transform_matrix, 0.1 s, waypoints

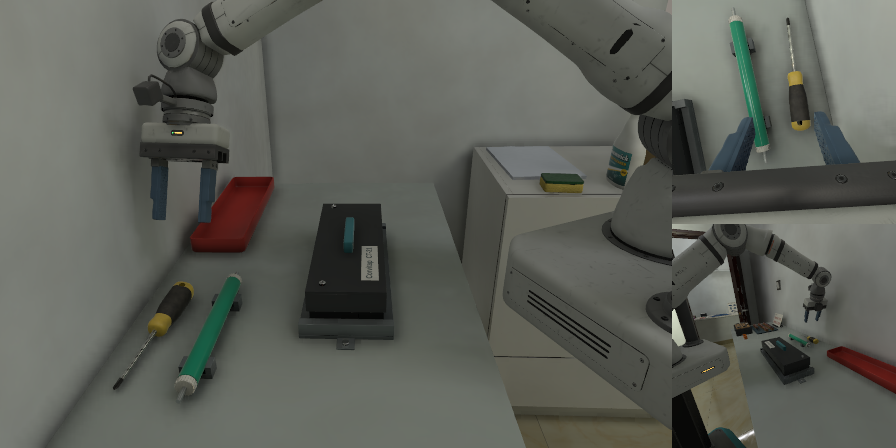R 335 621 152, -36 24 -90, 56 83 0, 57. Base. Camera -322 661 422, 84 -35 -43, -39 -92 -2
matrix: -0.746 0.562 -0.356 0.335 0.510 0.827 0.238 0.621 0.428 -0.004 -0.904 0.152; gripper: 0.057
base: 0.000 0.000 0.000

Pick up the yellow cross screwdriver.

matrix: -0.745 0.565 -0.353 0.337 0.516 0.825 0.232 0.625 0.422 -0.010 -0.906 0.140
